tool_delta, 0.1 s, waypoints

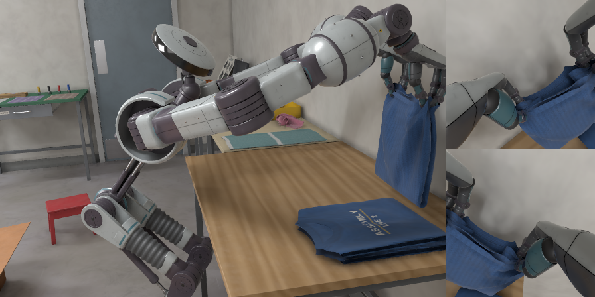R 558 239 1189, 8 100 1, 100 -8 4, 0, tips 22 45 153, 30 64 155, 8 62 155. L 547 242 1395, 7 100 1, -100 7 -3, 0, tips 23 -46 153, 31 -67 155, 3 -60 154. Base. Camera 608, -1 28 96, 100 5 0

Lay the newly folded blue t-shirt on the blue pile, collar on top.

R487507501500500506500t504536484i498477489m499487493 L513497500500501505500t503463483i497526488m503511494 B499500500
